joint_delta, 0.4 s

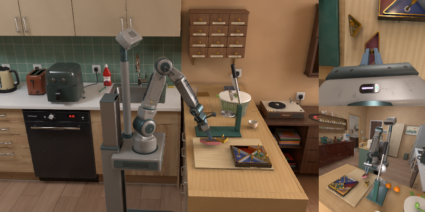R joints -40 15 -25 137 49 5 138, 470 115 86, 43 8 -90, 19 -98 0, 13. Torso joints 545. Base. Camera 319 -1724 1108, -9 91 -40, 100 9 -1

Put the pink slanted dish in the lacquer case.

R390533327398421620576487 B500500500
